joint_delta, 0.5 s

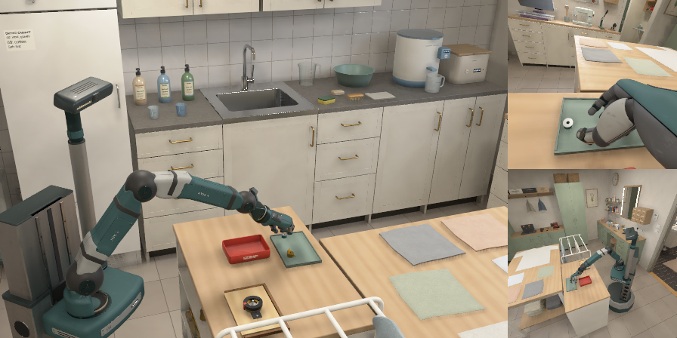R joints -48 30 87 17 45, 501 537 59, -12 50 -86, 97 23 -1, 18, tips 15 24 125, 15 70 126, 6 43 74. Torso joints 476. Base. Camera 1115 -1051 1104, -38 82 -42, 91 42 0

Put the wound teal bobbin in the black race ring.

R484534470490508501t500499500i500500500m500500499 B500500500
